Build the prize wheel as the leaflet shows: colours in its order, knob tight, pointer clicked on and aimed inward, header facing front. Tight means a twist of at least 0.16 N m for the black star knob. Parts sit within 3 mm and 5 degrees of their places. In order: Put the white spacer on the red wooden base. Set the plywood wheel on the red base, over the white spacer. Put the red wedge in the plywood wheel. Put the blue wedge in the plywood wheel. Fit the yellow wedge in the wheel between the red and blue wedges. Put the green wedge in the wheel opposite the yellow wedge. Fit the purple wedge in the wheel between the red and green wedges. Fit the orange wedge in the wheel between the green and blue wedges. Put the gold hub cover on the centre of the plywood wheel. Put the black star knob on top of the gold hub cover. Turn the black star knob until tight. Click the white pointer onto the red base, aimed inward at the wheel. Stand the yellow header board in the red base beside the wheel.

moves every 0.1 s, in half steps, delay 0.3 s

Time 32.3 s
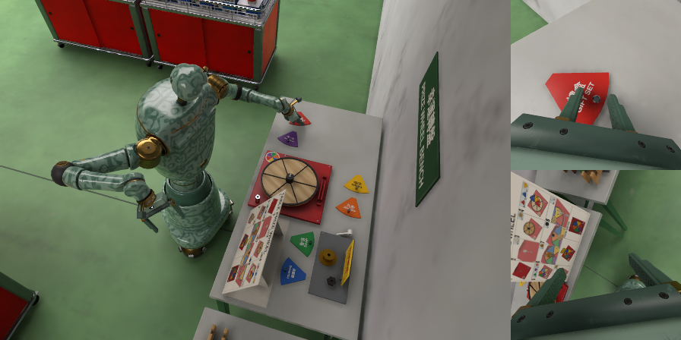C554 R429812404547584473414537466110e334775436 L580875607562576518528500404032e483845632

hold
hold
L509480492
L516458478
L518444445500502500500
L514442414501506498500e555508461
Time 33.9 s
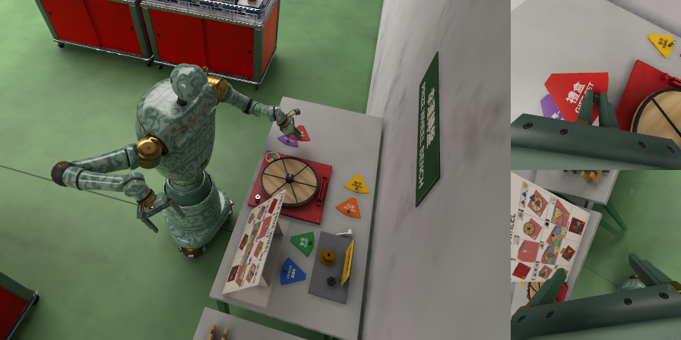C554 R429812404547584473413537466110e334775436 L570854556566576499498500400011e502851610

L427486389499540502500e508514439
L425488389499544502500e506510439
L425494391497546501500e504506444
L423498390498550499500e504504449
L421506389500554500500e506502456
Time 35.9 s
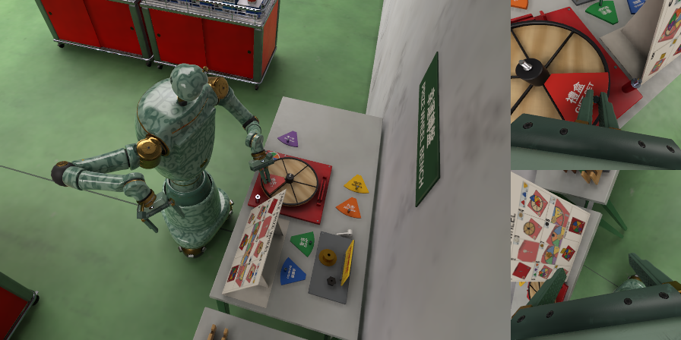C554 R429812404547584473414537466110e334775436 L528862489532576443412501452011e505857582

L499506502
L500502500
L500502500
hold
hold
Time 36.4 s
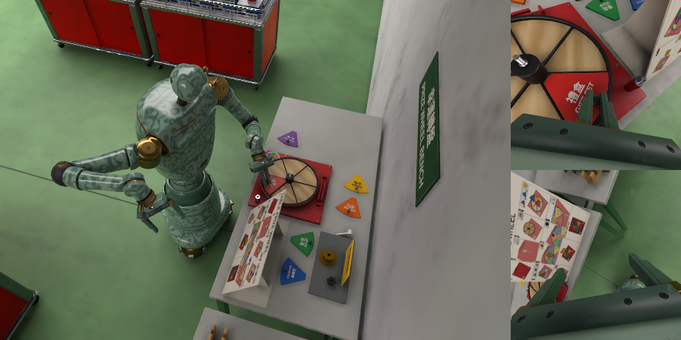C554 R429812404547584473414537466110e334775436 L528865489532576443412501452011e504857584

hold
L499498502500500500533
L499496502
L501494503
L501490503
L502480507498500499500
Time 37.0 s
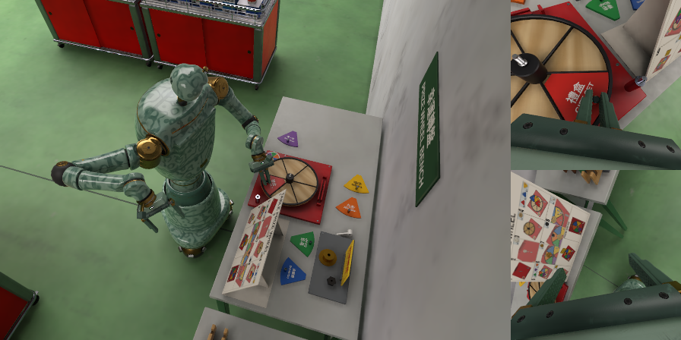C554 R429812404547584473414537466110e334775436 L528865489532576443412501452028e504857584

L509468518497500497500
L535460541489496494500e508490540
L561458564482490490500e503486575
L574460582480486489500e497478598
L577464593482484490500e491470604
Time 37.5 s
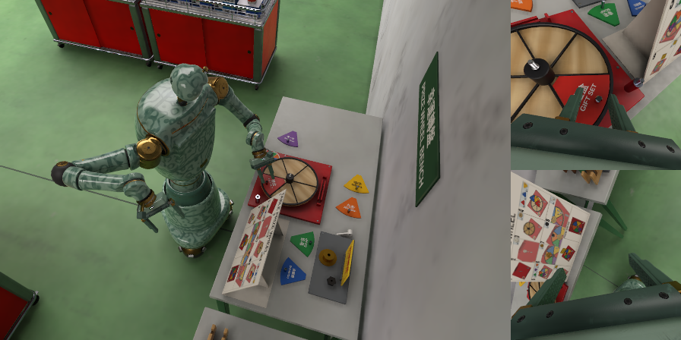C554 R429812404547584473414537466110e334775436 L530859492533574442412501452044e506856585

L572468600486484491500e484464606
L567470602488482492500e479460601
L564470606492482493500e477454596
L558474610495480496500e472448590
L551476614498478499500e470444583
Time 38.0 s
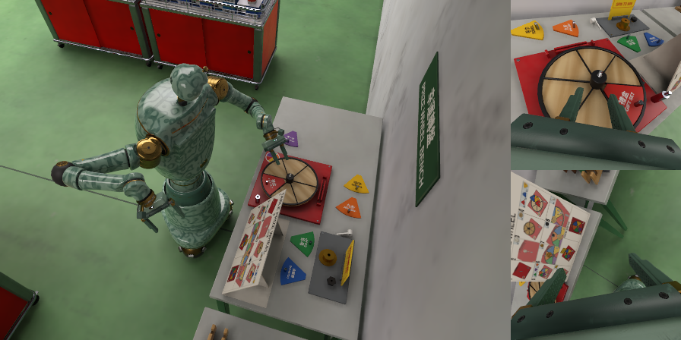C554 R429812404547584473414537466110e334775436 L549850515547561437420500441044e505849609

L543476618504478501500e467444575
L530478613508478507500e468448565
L516482609511478512500e470452551
L496490589514480515500
L481494563515486518500
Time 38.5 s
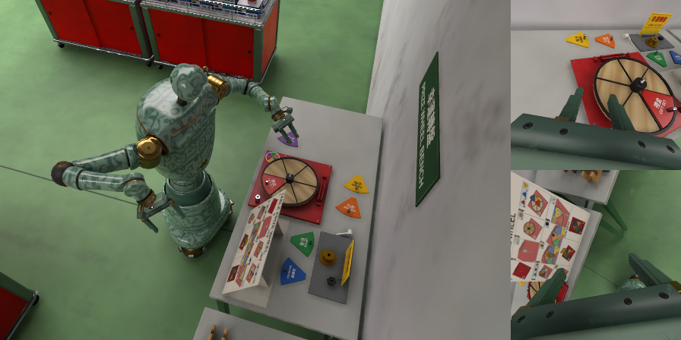C554 R429812404547584473414537466110e334775436 L563842545559559445432500427044e497835633

L483498532511492512500
L492502512504496506500
hold
hold
hold
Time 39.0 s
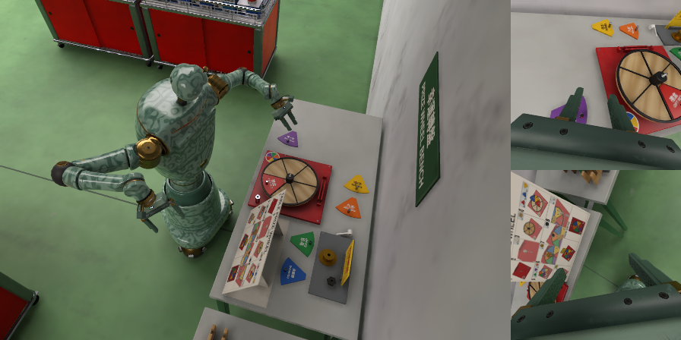C554 R429812404547584473414537466110e334775436 L561840562557570458441500419044e492825643

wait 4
B501500498
B504500493
B509501486
B514502478
L502502501 B518502470
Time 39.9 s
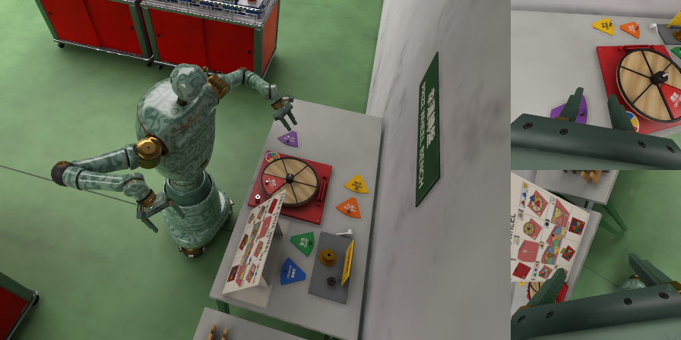C554 R429812404547584473413537466110e334775436 L561840562557571458441500419044e493825642

B522502463
B525502457
L500500498 B528503452
B531503448
B534503444
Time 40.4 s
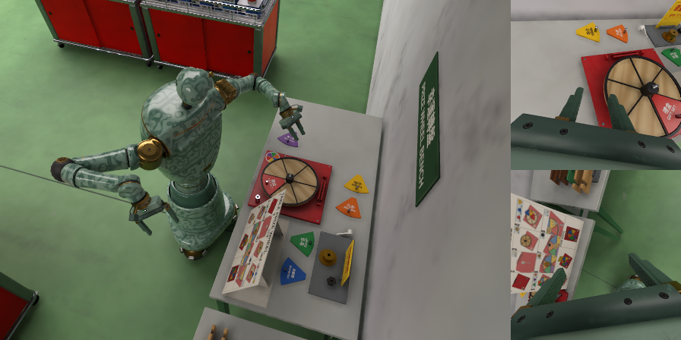C554 R423812399544584468410537475110e332775440 L571840542552571452433500426044e509825631

B535503441
B535503441
B535502441
B535502441
B535503443
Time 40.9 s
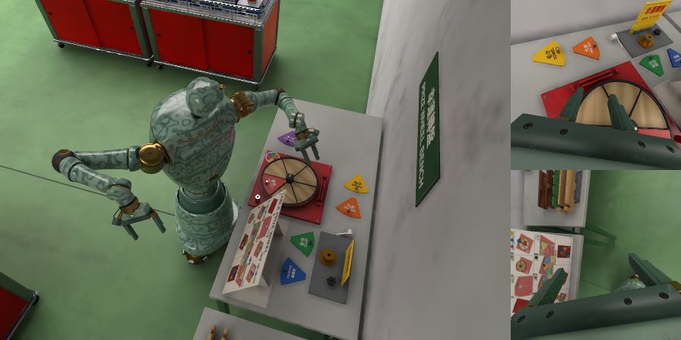C554 R410812391536584460407537494110e330775450 L584841502542571443419500441044e540825603

B532503447
B529503451
B527502454
B523502461
B520502467
